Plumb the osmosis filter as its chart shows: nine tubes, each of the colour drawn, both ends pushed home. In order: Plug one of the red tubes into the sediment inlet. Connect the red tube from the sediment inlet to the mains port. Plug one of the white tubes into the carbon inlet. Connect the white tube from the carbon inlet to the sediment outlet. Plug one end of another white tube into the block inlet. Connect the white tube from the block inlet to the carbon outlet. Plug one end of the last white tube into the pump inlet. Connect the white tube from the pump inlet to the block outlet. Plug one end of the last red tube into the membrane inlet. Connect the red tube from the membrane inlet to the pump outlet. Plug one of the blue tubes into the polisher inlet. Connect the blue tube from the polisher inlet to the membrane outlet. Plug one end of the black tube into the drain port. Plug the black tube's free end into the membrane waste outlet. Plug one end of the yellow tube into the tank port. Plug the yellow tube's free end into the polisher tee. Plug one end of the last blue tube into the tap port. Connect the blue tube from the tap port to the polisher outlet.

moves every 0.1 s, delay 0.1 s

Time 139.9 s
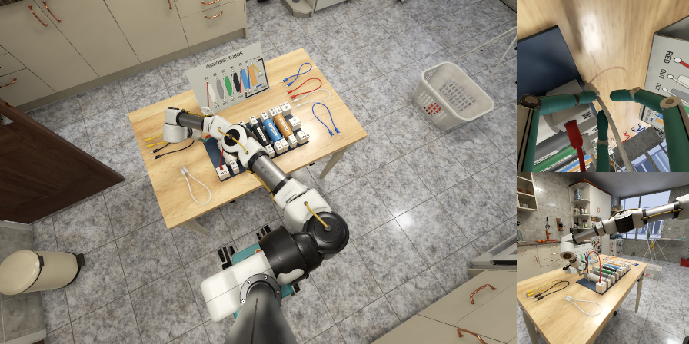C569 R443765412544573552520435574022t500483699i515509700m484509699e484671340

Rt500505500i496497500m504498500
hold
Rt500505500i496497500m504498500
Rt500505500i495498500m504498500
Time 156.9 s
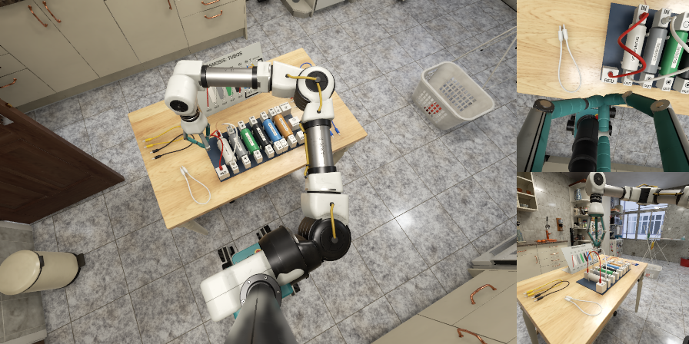C569 R446701354500600499600500501000t500496700i506504700m496504700e534628357

R480499492500541500500i494496498e482492496
R480499491500542500500t500505498m507495497
R480499491500542500500
R480501491500541500500
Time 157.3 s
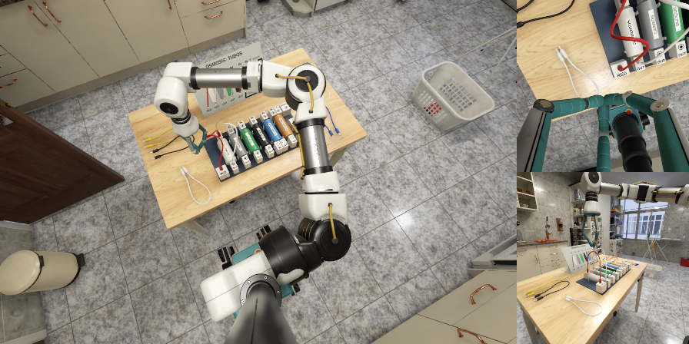C569 R439701351500600499586500450000t500496700i506504700m496504700e526624355

R480502491500541500500
R480504492500541500500
R480506492500542500500t500505498
R480508492500542500500
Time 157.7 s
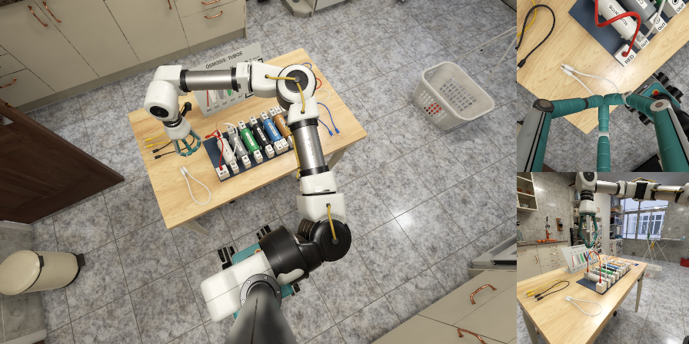C569 R433702349500600499559499419000t500496700i506504700m496504700e522623354

R481512492500541500500m507496497
R482517492500541500500
R482522492500541500500
R482529492500542500500e480506496
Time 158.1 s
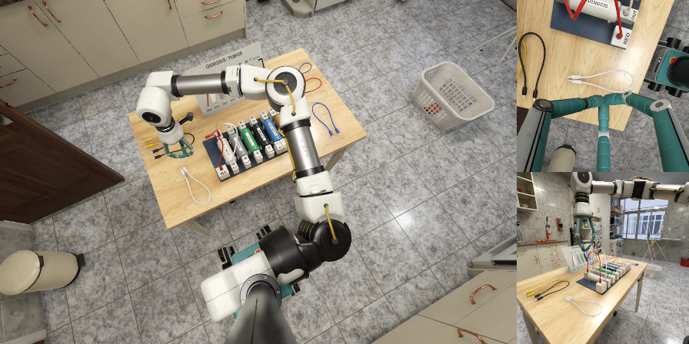C569 R426706347499600499514499401000t500496700i506504700m496504700e515624353

R482537492500541500500t500504498
R483547493501541500500m506496497
R485556493501540500500
R487566494500537500500
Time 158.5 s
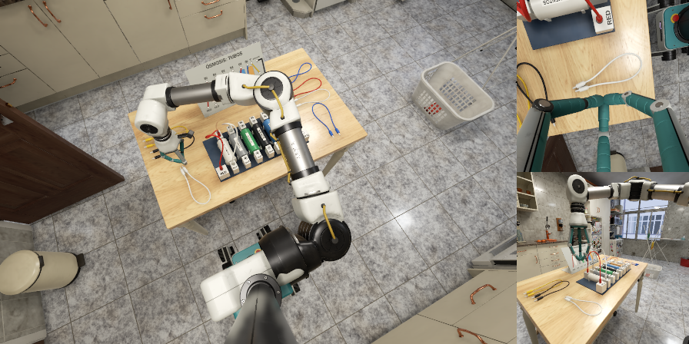C569 R421717345499600499467499406000t500495699i506503700m496504700e508627351

R489572495500533500500
R492577495500527500500
R494577496501520500500
R496572496500514501500
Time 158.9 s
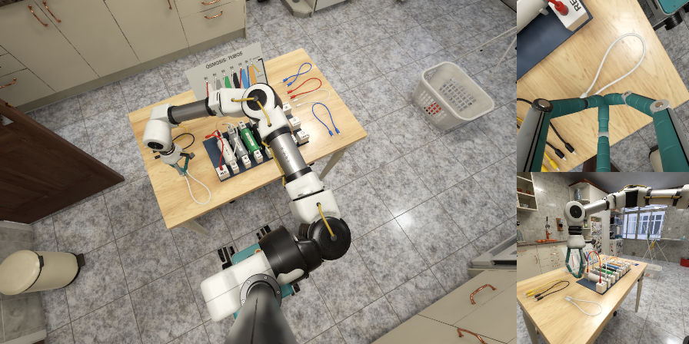C569 R417741344500600499433500426000t500495699i506503700m496504700e501638351

R497564497501508501500
R498549498
R499534498
R499518499
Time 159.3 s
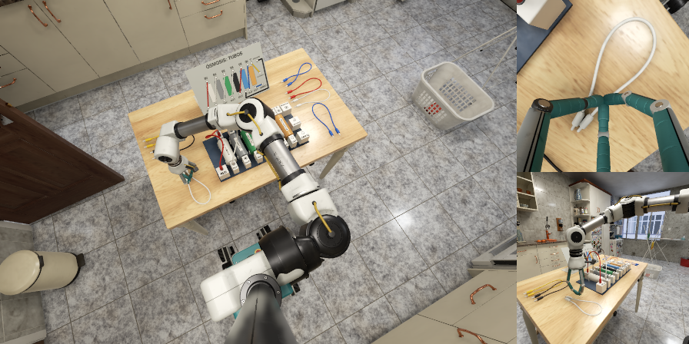C569 R416764343500600500424500435000t500495699i506503700m496504700e496651350

R500508499500500500500
Rt500504498
Rm506497497
hold
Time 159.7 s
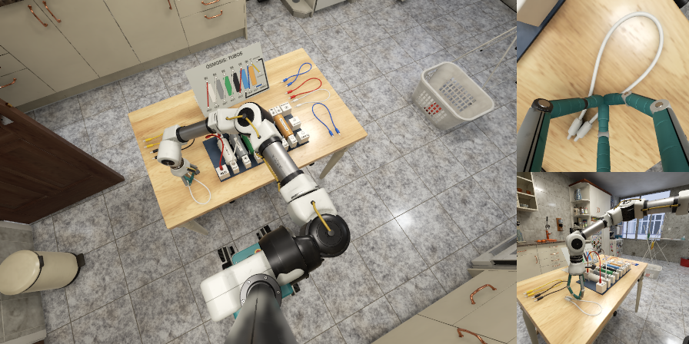C569 R416768343500600500424500435000t500495699i506503700m496504700e495654349

Rm506497498
R500503499
R500511499
R499518499
R499522498
R496518497
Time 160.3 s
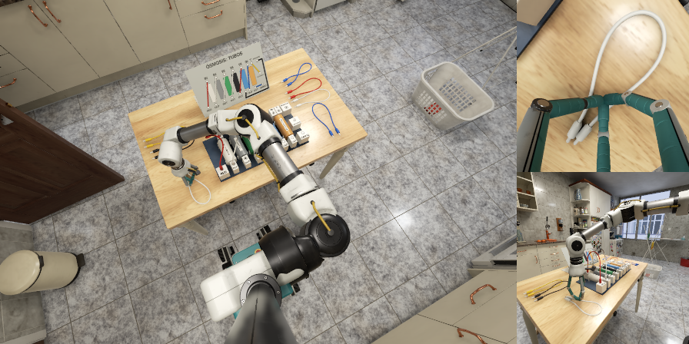C569 R416772343500600500424500435000t500495699i506503700m496504700e495657349

R492512494
R487506492
R484502490
R485496492t500502499i496498498m504498498
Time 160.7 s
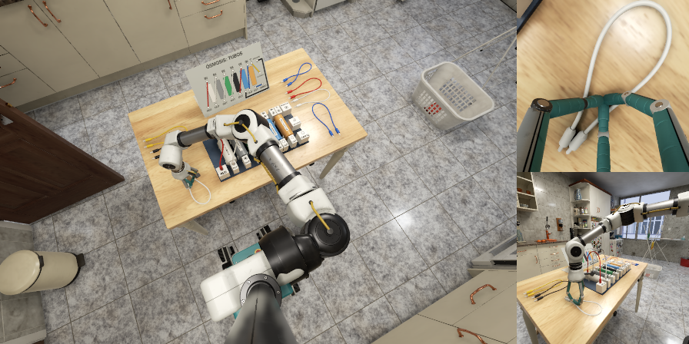C569 R414777342500600500424500435000t500495699i506503700m496504700e492661347

R489490496t500493500i504502499m495503499
R493486503t500483501i512507500m486508500
R495485509t500481500i515509500m483509500
R496486514t500487500
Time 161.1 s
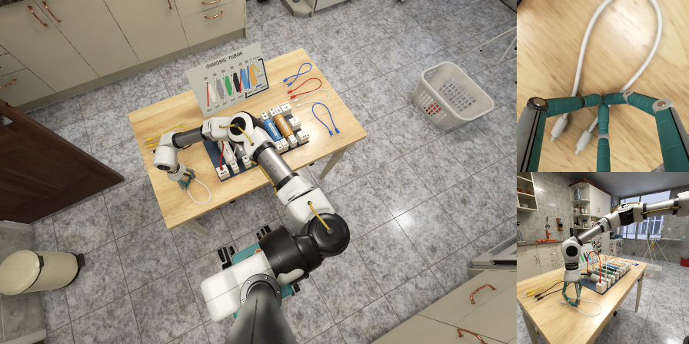C569 R410775341500600500424500435009t500488699i509505699m491506699e489660346

R495487517t500495500
R494489519
R494489519t500501500m500499500
R494489518t500501500
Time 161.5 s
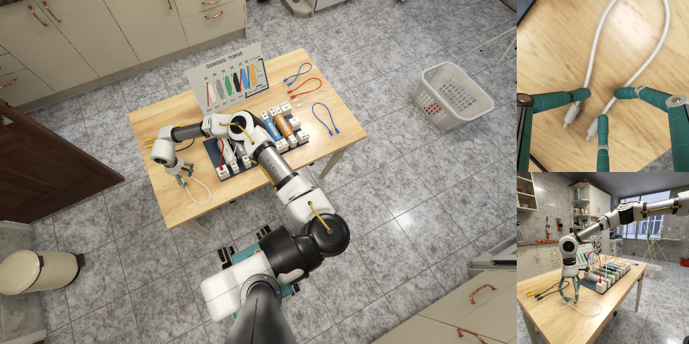C569 R408771346500600500424500435037t500475699i521512699m478513699e489659346

R494489518
R494489518
R494489518
R494490517
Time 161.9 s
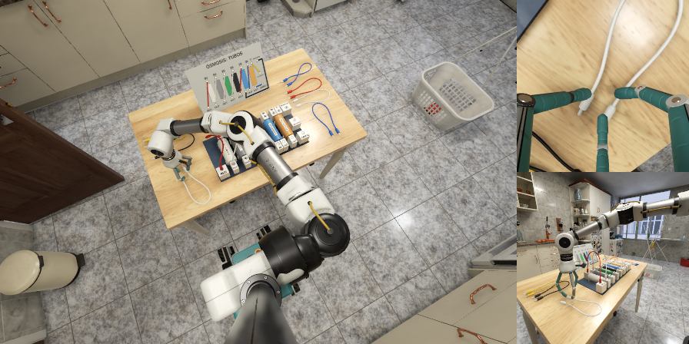C569 R406767354500600500424499435036t500476699i521512699m478512699e488660345

R495492514
R497494509
R498496504
hold
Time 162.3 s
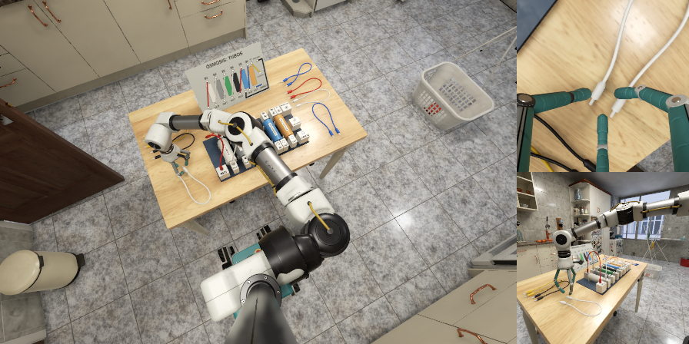C569 R405765358500600500424499435036t500476699i521512699m478512699e488660345

hold
hold
R499507499
R499516499501500499500
R499525499
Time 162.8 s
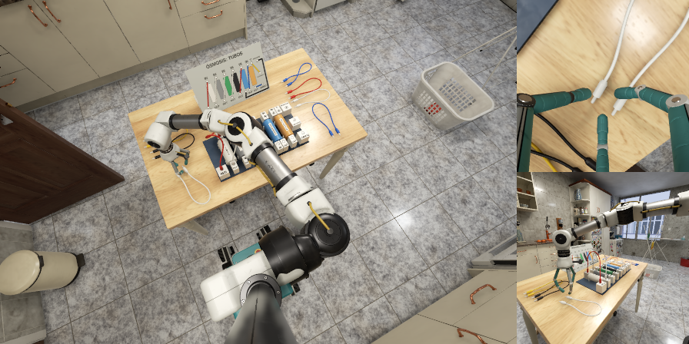C569 R404765359500600500424499435036t500476699i521512699m478512699e487660344

R498527499
R498525498
R499520498
R500514499
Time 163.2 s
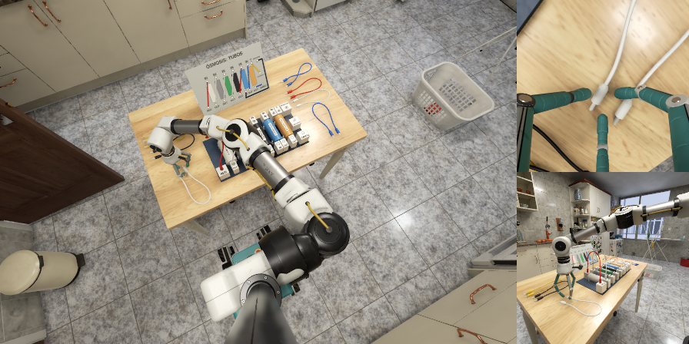C569 R404773359501600500424501435036t500476699i521512699m478512699e485666342

R500509498
R500505499
hold
hold
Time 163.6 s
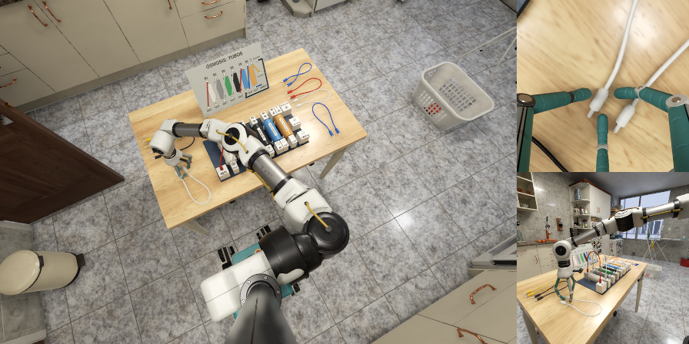C569 R404777359500600500424501435036t500476699i521512699m479512699e484669341

Rt500502500i498499500m502499500
Rt500505500i496498500m504498500
hold
Rt500505500
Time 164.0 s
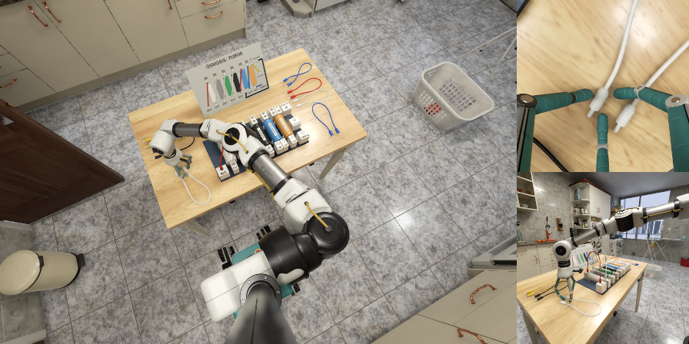C569 R404777359500600500424500435031t500479699i520511699m481511699e484669341

Rt500505500i497498500m504498500
Ri497498500
Rt500505500i497498500m503498500
Rt500505500i497498500m503498500
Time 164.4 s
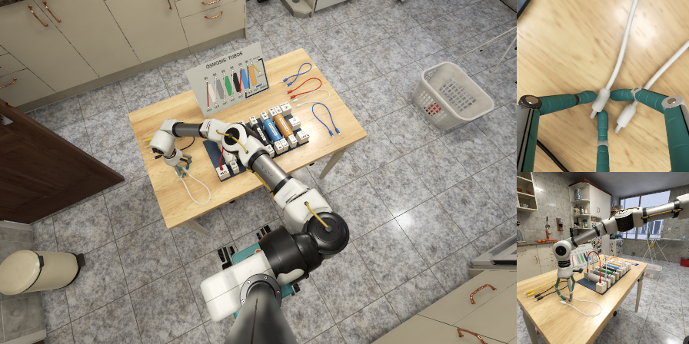C569 R404777359500600501424501435022t500483699i516509699m484509699e484669341

Rt500501500i497498500m503498500
Rt500502500i499500500m501499500
Rt500508497i492496497m508495497
Rt500515495i485492494m516491494
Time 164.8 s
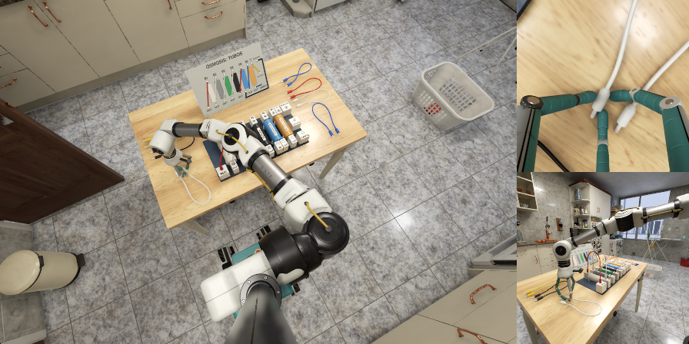C569 R404777359501600501424501435021t500484700i514509699m485509699e484669341

Rt500518493i482488492m520488491
Ri488489495
Ri492489496m514485493
hold
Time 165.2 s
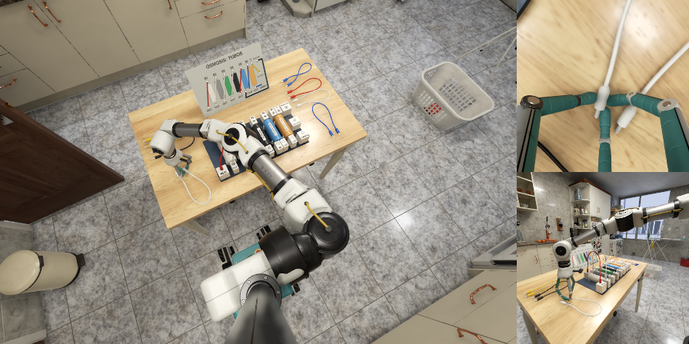C569 R404778359501600501424501435012t500486698i508507697m491509698e484669341

Rt500516495i492489496m512484494
hold
hold
Rt500508497i496494498m506492497
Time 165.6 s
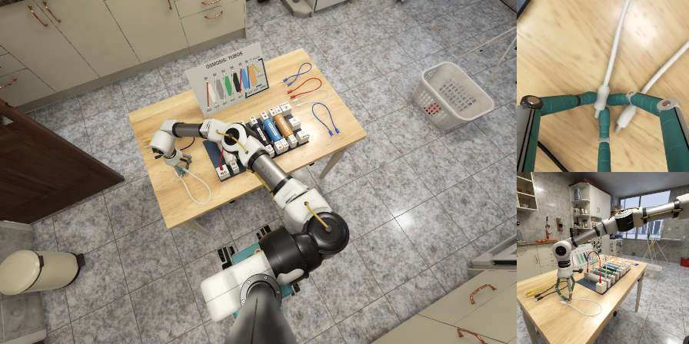C569 R404778359501600501424501435012t500485699i508506697m490508698e484669341

Rt500501500i500501500m500501500
Rt500499500i501501500m499501500
Rt500499500i502501500m499501500
Rt500498500i502500500m499500500
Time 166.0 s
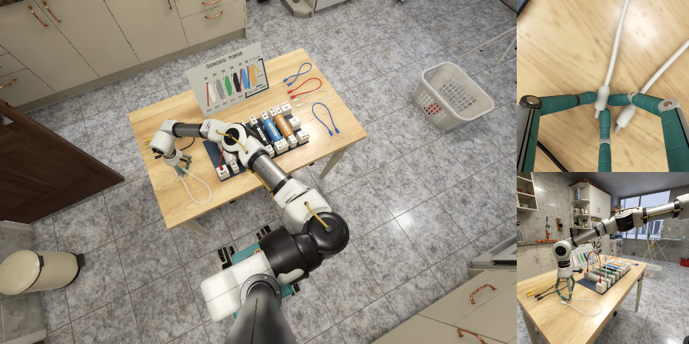C569 R404778359500600501424501435015t500485699i509508697m489510698e484669341

Rt500497500i503500500m498500500
Rt500491501i509503501m492503501
Rt500490501i510503502m489503501
Rt500489501m488503501
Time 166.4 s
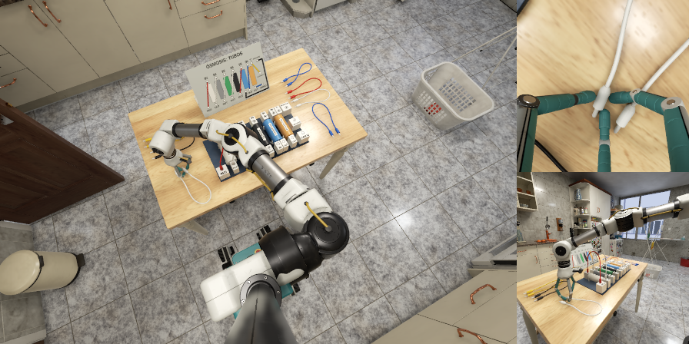C569 R404778359500600501424501435024t500480698i515510698m486511698e484669341

Rt500492501m490502501
R500496499i504501501m493502501
R500489499t500501500i500499500m500500501
R500486499t500509498i491495498m512494498
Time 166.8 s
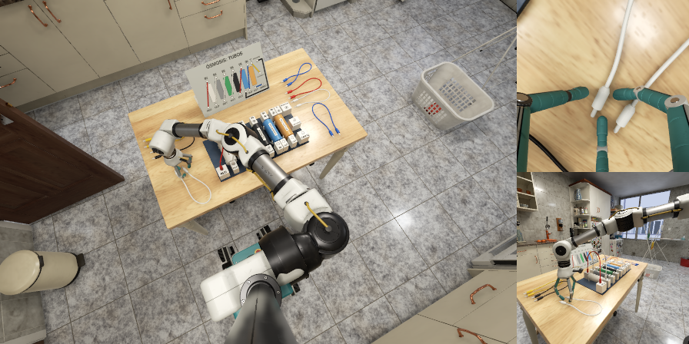C569 R404777359501600501424501435041t500471700i520512699m475513699e484669341

Rt500516496i482490494m521489494
R500494498t500500501i504502501m500501500
Rt500495502
Rm489507504
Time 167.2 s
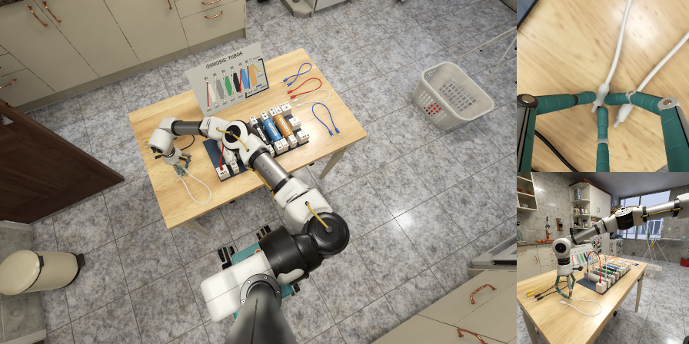C569 R404774359500600501424501435021t500480698i513507697m486508697e485667342

hold
R500499498500499500500i501501500
R501500497500495500500
R502501496500492500500
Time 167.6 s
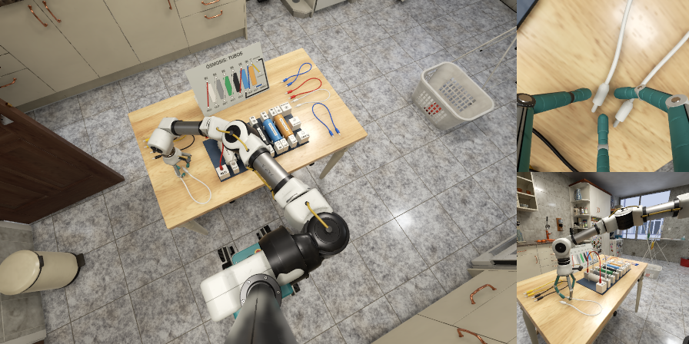C569 R404774359500600500424501435036t500476699i521512699m479513700e485667342

R502504496500492500500
R502507496500494500500
R501509497
R500508498
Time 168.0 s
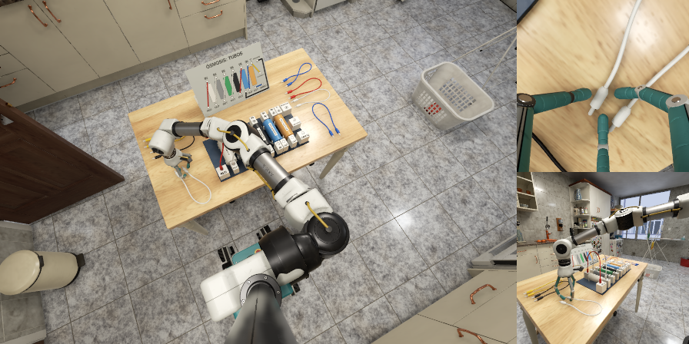C569 R405776358500600500430500429036t500476699i521512699m479513700e485667342

hold
R500501499
hold
Rt500505500i496498500m504497500
hold
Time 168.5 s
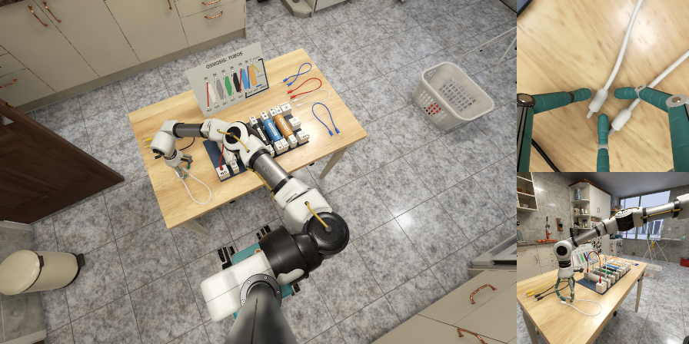C569 R405777358500600500430500428035t500476699i521512699m479512699e485669342

Rt500505500
Rt500505500i496498500m504498500
Rm504498500
Rt500505500i496498500m504498500
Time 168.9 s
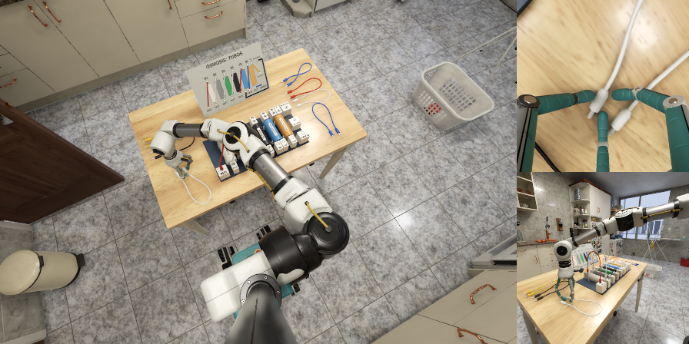C569 R405777358500600500430500428026t500481699i517510699m483510699e485669342

Rt500505500i497498500m504498500
Rt500499500i496498500m499500500
Rt500503499i497498499m503497499
Rt500509497i490494496m510493496
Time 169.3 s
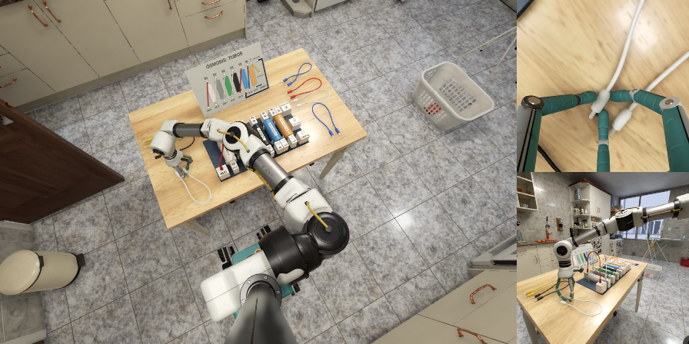C569 R405777358500600500430500428020t500484700i514509700m485509700e485669342

Rt500516494i484490493m518489493
Rt500518493i482488492m518489492
Rt500519493i485486493m511490495
Rt500514496i492487496m503491498
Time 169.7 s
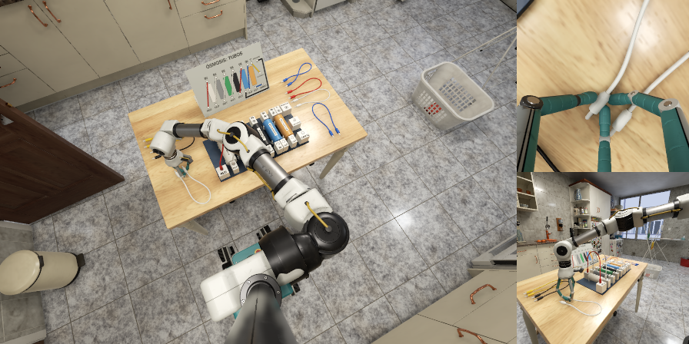C569 R405778358500600500430500428011t500485699i508509697m495508696e485669342

Ri496487497m501489499
Rt500515496i496486497m502488498
Rt500517494i494485495m504487496
Rt500518494i494485495m504487496
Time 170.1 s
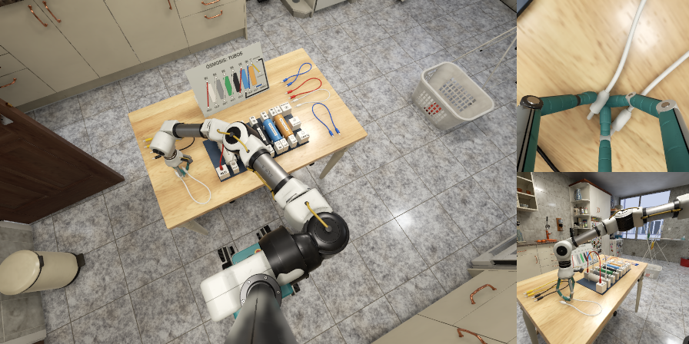C569 R405777358500600500430500428009t500485699i506507697m495507697e485669342

R500499499i495485495
R500492499m502487497
R500483499i496484495m501487497
R500471500
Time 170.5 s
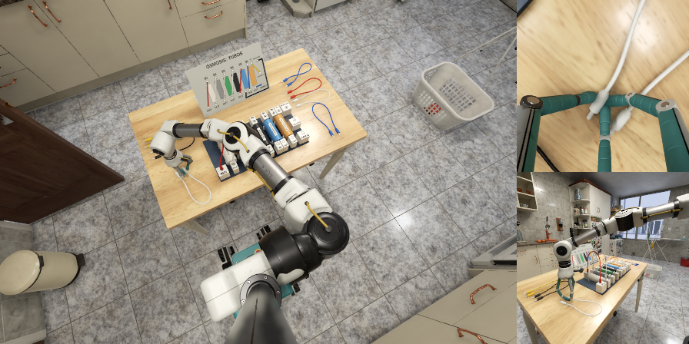C569 R405777358500600500430500428008t500484699i506506697m495506697e485668342

R500464499500499500500t500519493i497484496m500488498
R500456500e506472507
R500449499500498500500t500520493i498485497m499488499e507467507
R500439501500497500500e506461506
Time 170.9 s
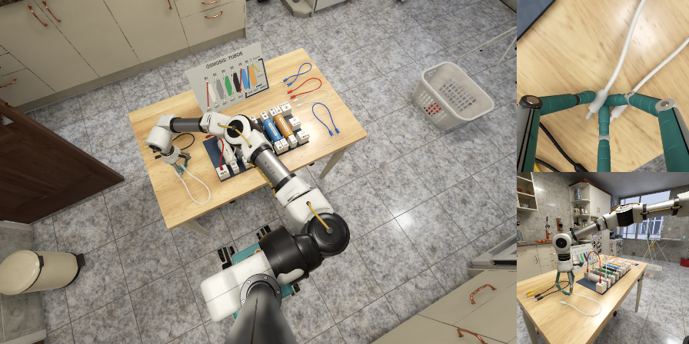C569 R405767358500600500431500428008t500483700i506505697m495505696e487661344

R501432501500495500500e508461506
R501425503499493499500e507460503
R502422504499491499500
R502419506500489499500
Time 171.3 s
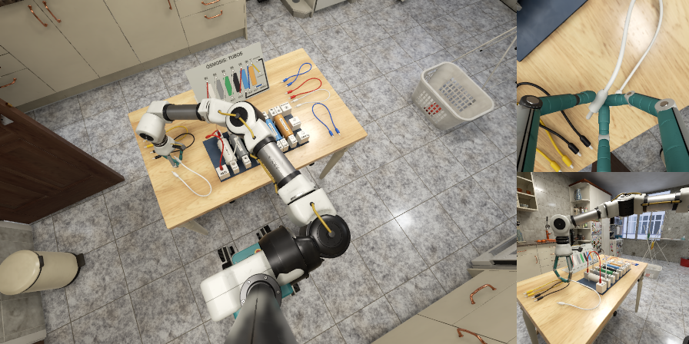C569 R405742359500600500435500424009t500483700i506505697m495505697e491644346

R502419507500486500500
R503419508500482500500t500521492m498487498
R504421511500478500500
R505424514500474499500
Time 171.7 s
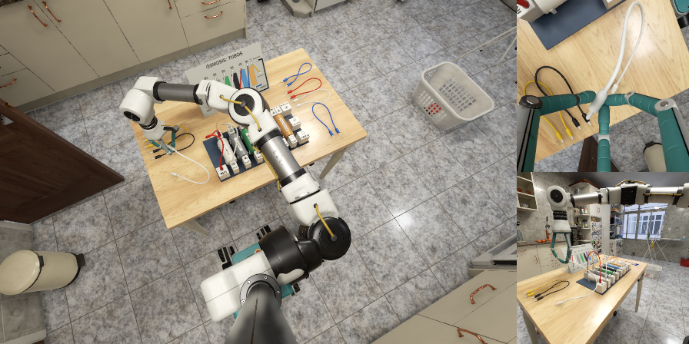C569 R406719362500600500447500415009t500483700i506505697m495505697e493634346

R505428515500471499500
R506434517500468499500
R507440518500466500500
R509448519500464500500
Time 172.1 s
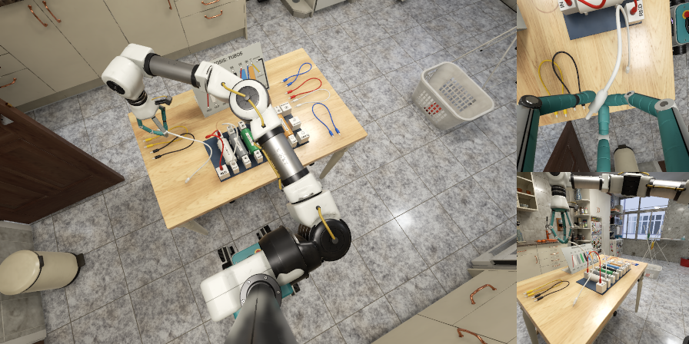C569 R407694367500600500476500403008t500483699i506505697m494505697e494624344

R510455519500462500500
R511463519500460499500
R512470519500459499500
R513478518500459499500
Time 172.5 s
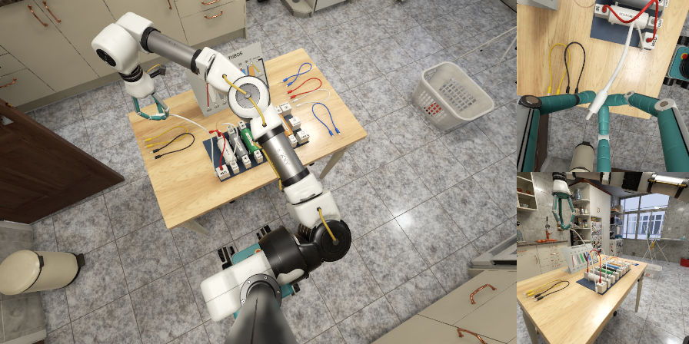C569 R411677375500600500525500403008t500483699i506505697m494505697e493619341

R514484516501459500500
R514489514501461500500
R514491511501464500500
R513494509500468500500
